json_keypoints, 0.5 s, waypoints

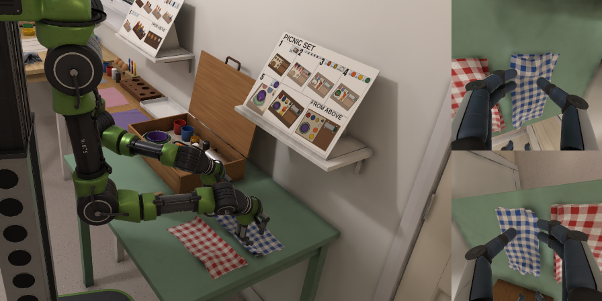R 587 -185 88, 31 10 -95, -90 -29 -32, 32, tips 0 -25 145, 12 24 147, -12 24 146. L 527 34 91, 31 9 -95, 91 26 32, 32, tips 0 25 145, 12 -24 147, -12 -24 147. Base. Camera 122 -1214 1027, 27 83 -49, 96 -26 9
{"right": {"points": [550.0, -196.2, 201.6, 610.2, -177.2, 96.3, 563.4, -192.5, 79.6], "thumb": [0.0, -25.1, 145.3], "index": [11.5, 23.9, 146.9], "middle": [-11.5, 24.0, 146.5]}, "left": {"points": [489.7, 23.2, 204.3, 550.3, 41.1, 99.0, 503.1, 27.8, 82.3], "thumb": [0.0, 25.0, 145.3], "index": [11.5, -23.8, 146.8], "middle": [-11.5, -24.1, 146.7]}, "base": [0.0, 0.0, 0.000]}

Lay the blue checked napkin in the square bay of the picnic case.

{"right": {"points": [518.7, -261.1, 232.1, 575.5, -242.6, 124.8, 527.6, -259.1, 109.6], "thumb": [0.0, -26.3, 145.2], "index": [11.5, 24.2, 146.9], "middle": [-11.5, 24.2, 146.4]}, "left": {"points": [494.0, 17.5, 221.9, 553.5, 3.1, 115.4, 513.3, -31.1, 110.8], "thumb": [0.0, 25.1, 145.3], "index": [11.5, -24.6, 146.7], "middle": [-11.5, -24.2, 146.7]}}
